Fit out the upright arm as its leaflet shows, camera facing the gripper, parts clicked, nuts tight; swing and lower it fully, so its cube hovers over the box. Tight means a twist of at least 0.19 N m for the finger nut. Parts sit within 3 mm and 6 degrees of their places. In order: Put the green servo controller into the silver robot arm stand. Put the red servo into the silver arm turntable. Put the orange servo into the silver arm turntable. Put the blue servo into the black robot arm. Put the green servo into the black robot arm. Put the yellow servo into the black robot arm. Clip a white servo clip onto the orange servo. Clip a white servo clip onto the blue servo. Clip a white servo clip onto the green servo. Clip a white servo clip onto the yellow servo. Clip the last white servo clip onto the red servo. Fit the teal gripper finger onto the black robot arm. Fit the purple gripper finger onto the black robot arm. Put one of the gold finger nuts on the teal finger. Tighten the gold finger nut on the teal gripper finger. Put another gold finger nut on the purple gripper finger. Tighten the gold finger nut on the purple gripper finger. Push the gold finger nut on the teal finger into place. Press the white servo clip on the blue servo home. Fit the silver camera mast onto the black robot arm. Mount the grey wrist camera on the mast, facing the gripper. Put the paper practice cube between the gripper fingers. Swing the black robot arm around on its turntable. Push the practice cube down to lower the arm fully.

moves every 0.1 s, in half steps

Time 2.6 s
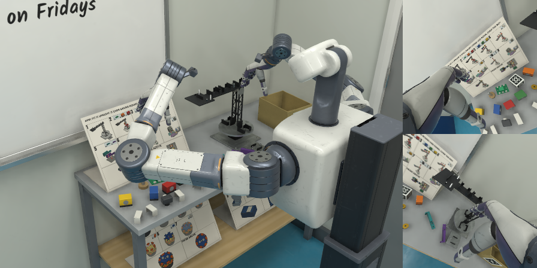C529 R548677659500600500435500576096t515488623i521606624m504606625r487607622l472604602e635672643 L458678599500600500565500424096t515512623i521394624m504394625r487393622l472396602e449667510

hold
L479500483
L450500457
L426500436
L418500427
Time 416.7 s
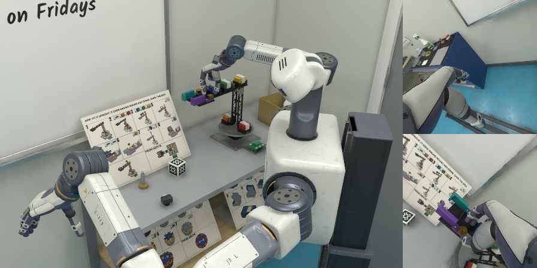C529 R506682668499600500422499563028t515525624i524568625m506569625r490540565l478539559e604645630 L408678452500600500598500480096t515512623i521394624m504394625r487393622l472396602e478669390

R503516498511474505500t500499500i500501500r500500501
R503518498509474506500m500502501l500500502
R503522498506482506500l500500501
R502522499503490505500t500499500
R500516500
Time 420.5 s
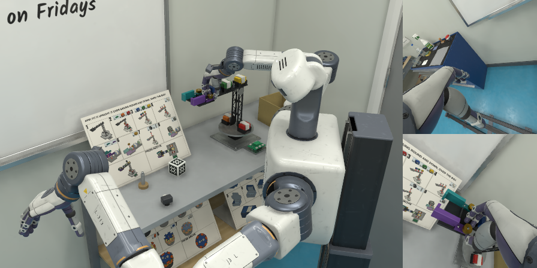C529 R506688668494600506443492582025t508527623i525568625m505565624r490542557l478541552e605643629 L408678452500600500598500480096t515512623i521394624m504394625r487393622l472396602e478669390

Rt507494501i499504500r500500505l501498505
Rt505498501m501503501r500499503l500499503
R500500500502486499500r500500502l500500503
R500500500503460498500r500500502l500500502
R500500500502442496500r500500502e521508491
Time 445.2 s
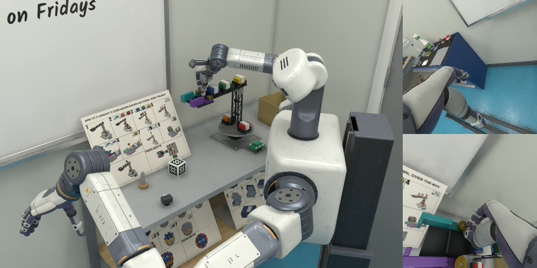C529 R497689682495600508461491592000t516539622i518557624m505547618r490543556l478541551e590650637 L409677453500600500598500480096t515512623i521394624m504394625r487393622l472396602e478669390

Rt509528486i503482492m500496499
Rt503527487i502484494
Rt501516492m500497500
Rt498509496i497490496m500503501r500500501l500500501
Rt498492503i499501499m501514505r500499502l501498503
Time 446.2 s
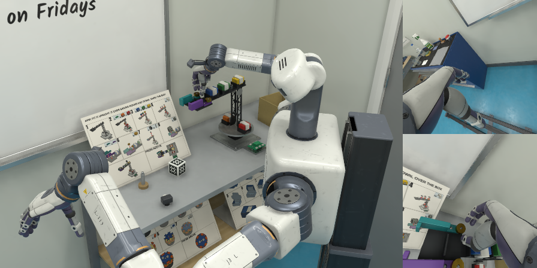C529 R495688682495600508460491591031t515523624i524569625m507569625r490541563l479539559e589651637 L408678452500600500598500480096t515512623i521394624m504394625r487393622l472396602e478669390

Rr500500502
Rr500500502
Rr500500502
R497498499501472497500
R495500496501436494500
R496498498504412495500
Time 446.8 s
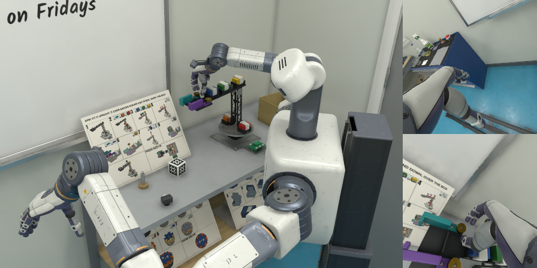C529 R494688681495600507444492582032t515523624i524570625m506570625r490541566l478539560e591649636 L408678452500600500598500480096t515512623i521394624m504394625r487393622l472396602e478669390

R499498498506408494500
R499496503505428497500
R499498503503460501500
R498500501
R500502500500498500500
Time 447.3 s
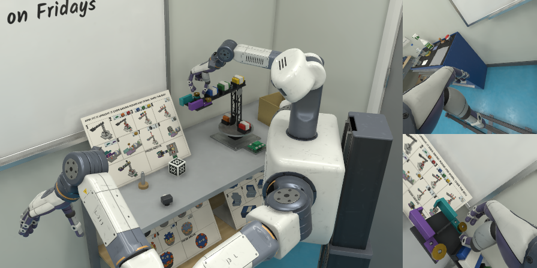C529 R494688681494600507411491546031t516524624i524570625m506570625r490541566l478539560e594648635 L408678452500600500598500480096t515512623i521394624m504394625r487393622l472396602e478669390

hold
Rt498500500
hold
hold
R503502501
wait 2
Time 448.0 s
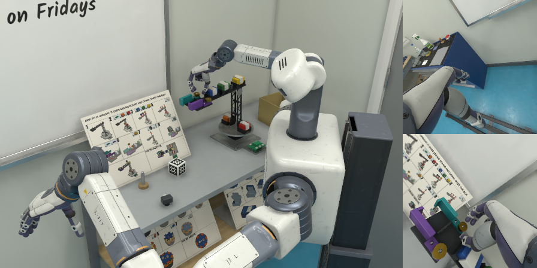C529 R494688681494600507411492546030t516525624i524570625m506570625r490541566l478539560e594648635 L408678452500600500598500480096t515512623i521394624m504394625r487393622l472396602e478669390

hold
R501482502t497497500i500501500m500501500
R501466502500504500500
R500466500498516501500t497497500
R498482497498528501500
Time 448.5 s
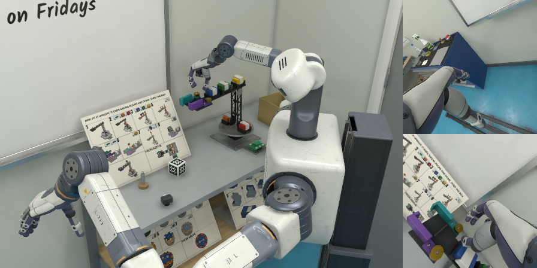C529 R494683681495600507415492552033t513522624i524571625m506571625r490541566l478539560e594648635 L408678452500600500598500480096t515512623i521394624m504394625r487393622l472396602e478669390

R495496496498538504500t500499500
R494504494498540504500t502500500
R495508496497542502500t502501500
R495508496498540501500
R495508496498540501500
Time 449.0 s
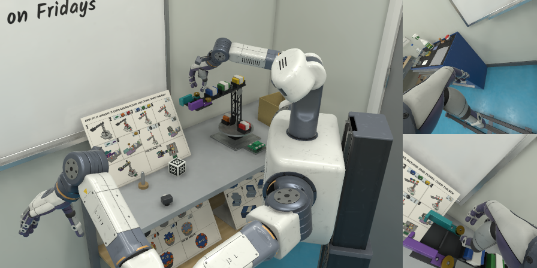C529 R493684680495600507437491577033t515523624i524571625m506571625r490541566l478539560e591648636 L408678452500600500598500480096t515512623i521394624m504394625r487393622l472396602e478669390

R495506496498538504500
R496504498499526503500
hold
hold
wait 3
R499500498
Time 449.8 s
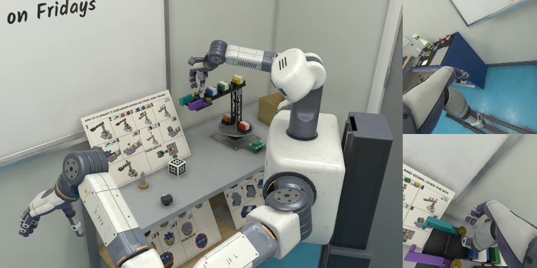C529 R492685680495600507450491586033t515523624i524571625m506571625r490541566l478539560e589650637 L408678452500600500598500480096t515512623i521394624m504394625r487393622l472396602e478669390

hold
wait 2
R499512498499500498500
R499524498
R499532498
R500528500
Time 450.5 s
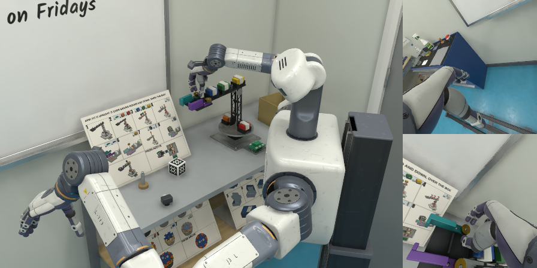C529 R492689679496600507449492586033t515523624i524571625m506571625r490541566l478539560e589650637 L408678452500600500598500480096t515512623i521394624m504394625r487393622l472396602e478669390

R500518500
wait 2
R500500500
hold
Rt500505500i500495500m500495500
R498500501498500501500
Ri500495500
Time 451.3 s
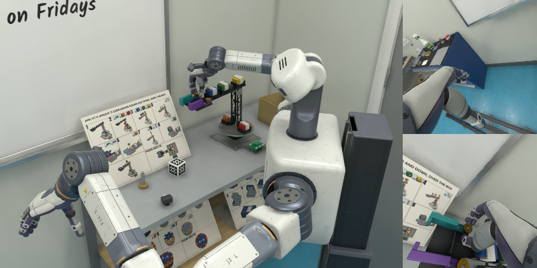C529 R492691679495600507450492586026t515526624i524567625m506567625r490541566l478539560e589650637 L408678452500600500598500480096t515512623i521394624m504394625r487393622l472396602e478669390

Rt500504500i500495500m500495500
R500500500501500502500t500504500i500495500m500495500
Rt500504500i500495500
Rt500499500i500494500m500501500
Rt501507498i499496498m500496498
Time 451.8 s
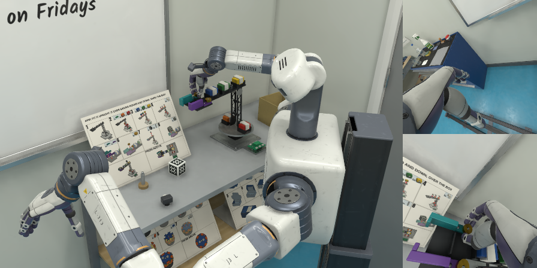C529 R492691679494600507450491586019t515529625i524562626m506564626r490541566l478539560e589650637 L408678452500600500598500480096t515512623i521394624m504394625r487393622l472396602e478669390

Rt502521493i498490496m499490495r500500498l501500498
Rt503527490i498489495m499487494r500500497
Rt503525491m499488495l501500497
R500500500t502524491i498488496r500500497l501500497
R500500500500508500500t502524491r500500497
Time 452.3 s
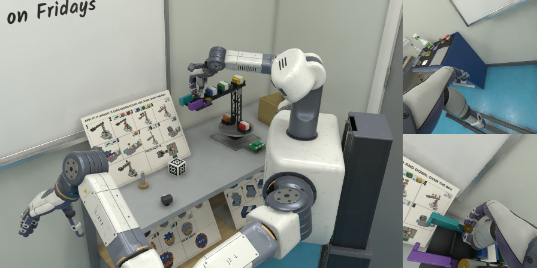C529 R492691679494600507450491586016t515531624i524561625m506562625r490541563l479539557e589650637 L408678452500600500598500480096t515512623i521394624m504394625r487393622l472396602e478669390

R500500500498522501500t502525491m500487495l501500497
R500500500498534501500t502525490i498487495r500500497
R500500500499538503500t503526490m500486494l500500498
R500500500499540503500t505527489r500501497l500500498
R500500500497540502500m499485493l500501498
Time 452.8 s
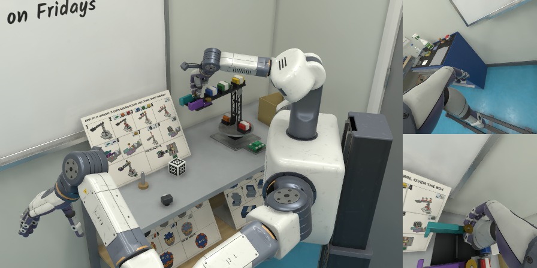C529 R492691679494600507473491596015t512532623i525560625m507563625r490541559l479539553e584655639 L408678452500600500598500480096t515512623i521394624m504394625r487393622l472396602e478669390

R500500500497532502500t507524491i497489496m499487494
Rt508526490i496488496m499485494r499501498l500501499
Rt510529488i496486495m499484493l500501499
R503498501t511533485i496485494m499482492r499501499
Rr500502499l500501499
R503500501500502500500t512532485i497484493
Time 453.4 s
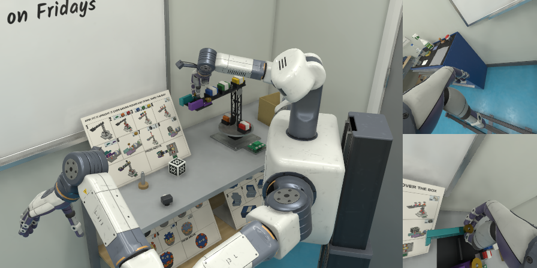C529 R491691679494600507487493599013t510533623i524559625m505562625r490542556l478541551e580659640 L408678452500600500598500480096t515512623i521394624m504394625r487393622l472396602e478669390

R503500501500510500500l500501500
R503500501500518500500
R501498502498522501500
R501498502498522501500
Rt513532485i495484493
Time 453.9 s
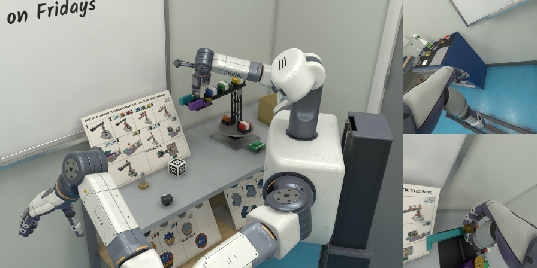C529 R492691679495600507500493600012t510533623i526558625m505562625r490544556l478542551e576663641 L408678452500600500598500480096t515512623i521394624m504394625r487393622l472396602e478669390

hold
Rt515532485m501482491
hold
hold
R500500500500486500500t508517494i497491497m498490496
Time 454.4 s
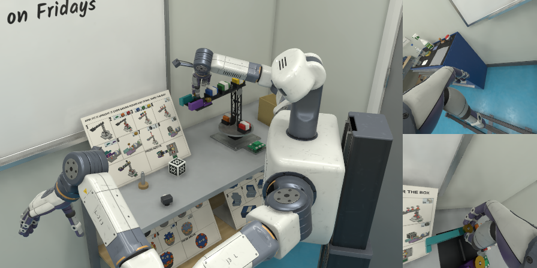C529 R492691679495600507502493600013t511533623i526559625m508562625r490544556l478542551e575663641 L408678452500600500598500480096t515512623i521394624m504394625r487393622l472396602e478669390

R500500500502472499500t499500500i499500500m498499500
R500500500502476499500t499498500i500502500m498502500
Rt499497500i500504500m499505500
R500500500t501493500i500509500m500509500r500499502l500499501
R500500500500494500500t503492500i499510500m500509500r500496504l501497503
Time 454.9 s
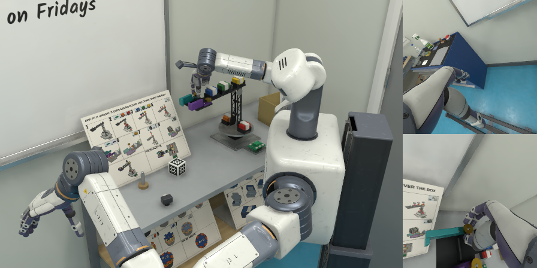C529 R492691679495600507488492599022t510528623i526563625m505567625r490543556l478542551e579659640 L408678452500600500598500480096t515512623i521394624m504394625r487393622l472396602e478669390

R500500500501464497500t504495501i498507500m501503500r500498504l500499504
R502500499504432495500i498502500r500499507l500499503e554450483
R503500501504412495500r500500505l500501504
R503498501504408495500t501501500r500499504l501499504
R501498502504408495500r500500502l501499504
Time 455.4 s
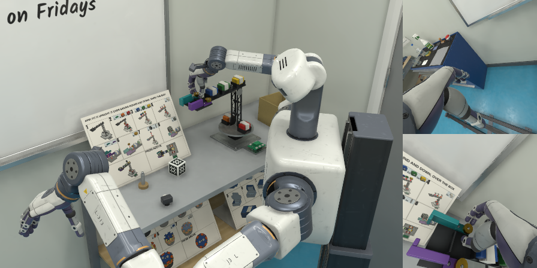C529 R492691679496600506439492578032t514523624i524570625m506570625r490540564l478540557e590649637 L408678452500600500598500480096t515512623i521394624m504394625r487393622l472396602e478669390

R498500501505414497500r500500502
R498500501504440499500
hold
R500498500
R500498500
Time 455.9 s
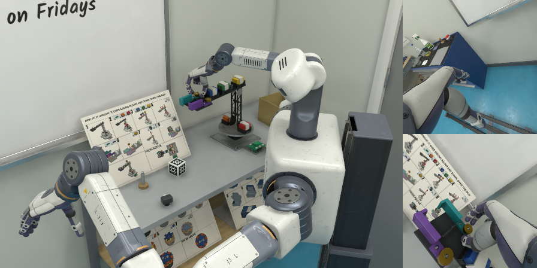C529 R492691679495600507412492547031t514524624i524570625m506570625r490540566l479539559e593648636 L408678452500600500598500480096t515512623i521394624m504394625r487393622l472396602e478669390

hold
Rt501505500i499496500m500496500
R501500502499500498500
Ri500496500m500496500
R502500499t500504500i500496500m500496500
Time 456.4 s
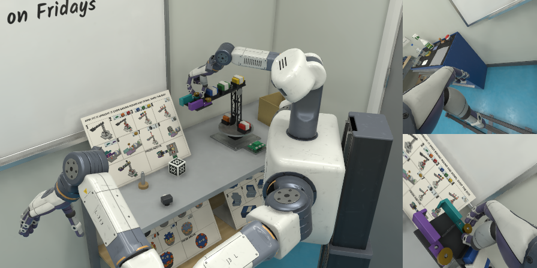C529 R492691680495600507412493547023t515528624i524566625m506566625r490540566l479539559e593648636 L408678452500600500598500480096t515512623i521394624m504394625r487393622l472396602e478669390

Rt500503500i500496500m500496500
Rt500504500i500496500m500496500
Rt500503499i500498499m500498499
R500500500t502517494i499492497m499492496r500500498l500501498
Rt503529488i498486495m499486494r500500497l501500497
Rt504534485i497483494m499484493
Ri497483494r500500497l501501498
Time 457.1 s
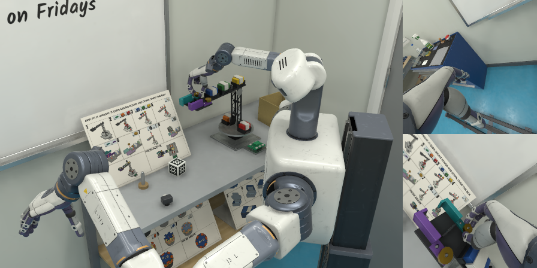C529 R492691679495600507412493547015t515533623i524562625m506562624r490540563l479539557e593648636 L408678452500600500598500480096t515512623i521394624m504394625r487393622l472396602e478669390

Rm500485493r500500497l501500498
R498498501500506500500l500500498
R498498501499518503500r500500497l500500498
R498498501499530503500
R500498500499536503500t504533485r500501497l500501498
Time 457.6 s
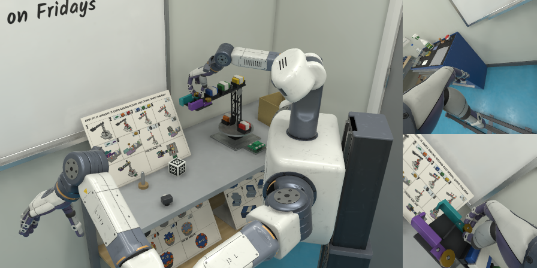C529 R492691679495600507417492556015t514532624i525562625m507562625r490540559l479540554e593648636 L408678452500600500598500480096t515512623i521394624m504394625r487393622l472396602e478669390

R498498501499538503500
R499498503498538504500t507533485r500501498l500501498
R501498502498532504500
R502498503t511533484m498483492r499501499
R502498503500508500500
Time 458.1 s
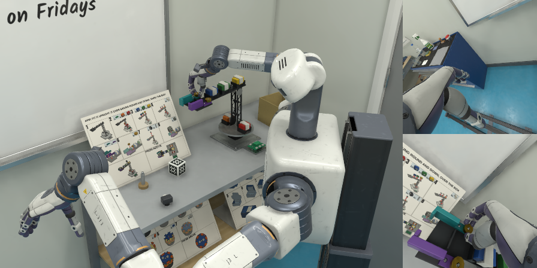C529 R492691679494600506435492576014t509533623i525561625m506563625r490541557l478541552e591648636 L408678452500600500598500480096t515512623i521394624m504394625r487393622l472396602e478669390

Rt513533485r499501499l500501499
hold
hold
R501498502500510500500t513533484i496483493r500501499
R501498502498522501500
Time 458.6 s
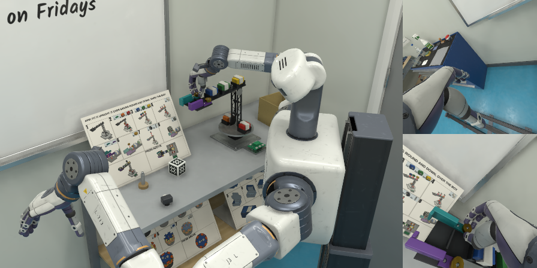C529 R493691680495600507439492579012t513533623i525562625m504557623r490542556l478542551e591648636 L408678453500600500598500480096t515512623i521394624m504394625r487393622l472396602e478669390

R497500499499530503500t512533484m501488494
R496498498499530503500i495480492m501493497
R496498498498520501500
hold
R496498498500502500500
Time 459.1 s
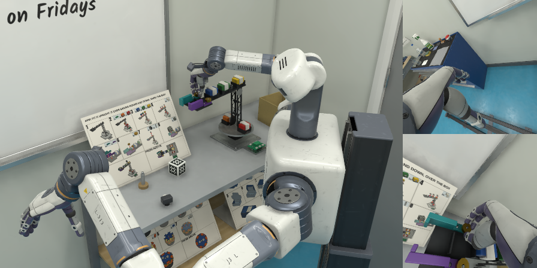C529 R493691680495600507453492588012t511533623i523563625m505557623r490543556l478542551e589650637 L408678453500600500598500480096t515512623i521394624m504394625r487393622l472396602e478669390

hold
Rt514533484
R499500498
hold
hold
hold
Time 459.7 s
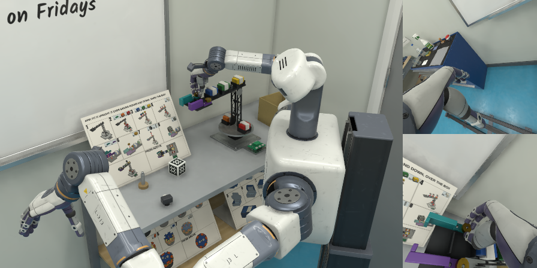C529 R493691680495600507453491588012t512534623i523564625m505557623r490543556l478542551e589650637 L408678452500600500598500480096t515512623i521394624m504394625r487393622l472396602e478669390

R497500499500490500500t510522492i498485495m501495498
R496498498501478497500t502505499i500496499m500499500
R496498498501472497500t500499500i500502500m500502500
R496500498502474499500t499497500i499504500m499504500
R496500498500480500500t500493500i499507500m500508501r500500501l500500501
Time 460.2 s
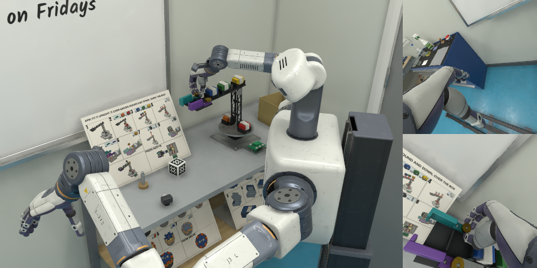C529 R493691680495600507439492579017t512531624i523566626m505559623r490543556l478542551e591648636 L408678453500600500598500480096t515512623i521394624m504394625r487393622l472396602e478669390

R496500498500484500500t502492500i500507500m501511501r500499504l500498504
R499502498500490500500t503493500i501502499m501511501r500497505l500499503
R500498500t502497501i501500500m501506501r500498506l500499504
R502476499500498500500m501501501r500500504
R500456500t501501500i500499500r500500504l501498504
